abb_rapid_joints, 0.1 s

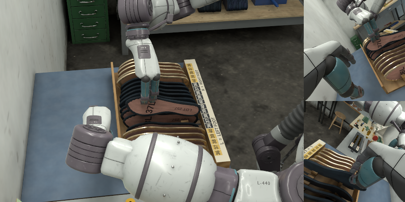R joints 77 23 -53 109 76 -82 -22, 597 99 171, 1 1 -100, -2 100 1, 2, tips 22 45 154, 30 68 155, 6 68 155. L joints 75 49 -42 81 117 -81 -70, 738 268 173, 0 -34 -94, 0 94 -34, 78, tips 21 -9 153, 30 -107 155, 5 -107 155. Torso joints 478. Base. Camera 712 1062 993, -10 -75 -66, -99 12 1
T_ROB_R: MoveAbsJ [76.6,23.4,-52.7,108.7,76.0,-82.2,-21.9], vmax, fine, tool0;
T_ROB_R: g_MoveTo 2.2;
T_ROB_R: Set_thumb [21.8,45.3,153.6];
T_ROB_R: Set_index [30.2,68.3,154.7];
T_ROB_R: Set_middle [5.5,67.6,155.1];
T_ROB_L: MoveAbsJ [75.0,49.4,-42.3,80.7,116.6,-81.4,-69.9], vmax, fine, tool0;
T_ROB_L: g_MoveTo 78.1;
T_ROB_L: Set_thumb [21.4,-8.9,153.2];
T_ROB_L: Set_index [29.9,-107.2,154.9];
T_ROB_L: Set_middle [5.5,-107.5,154.7];
Set_torso [477.6];
Set_base [0.0,0.0,0.0];

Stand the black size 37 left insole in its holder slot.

T_ROB_R: MoveAbsJ [75.0,23.5,-53.6,108.2,74.6,-80.9,-23.2], vmax, fine, tool0;
T_ROB_R: g_MoveTo 0.2;
T_ROB_R: Set_thumb [23.5,63.7,147.6];
T_ROB_R: Set_index [29.6,58.3,151.1];
T_ROB_R: Set_middle [6.1,61.5,152.7];
T_ROB_L: MoveAbsJ [75.0,49.4,-42.2,80.8,116.6,-81.4,-69.9], vmax, fine, tool0;
T_ROB_L: g_MoveTo 78.2;
T_ROB_L: Set_thumb [21.5,-8.5,153.3];
T_ROB_L: Set_index [29.9,-107.4,154.9];
T_ROB_L: Set_middle [5.4,-107.7,154.7];
Set_base [0.0,-0.1,0.0];
